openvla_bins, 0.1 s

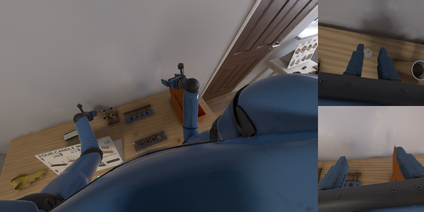R 71 -181 706, -39 -37 84, 88 -41 23, 94. L -568 63 917, -22 -9 97, 93 -32 18, 30. Base. Camera 1739, 0 -49 -87

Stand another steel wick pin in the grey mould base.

128 128 128 128 128 128 255 127 128 131 128 128 128 80 128 128 128
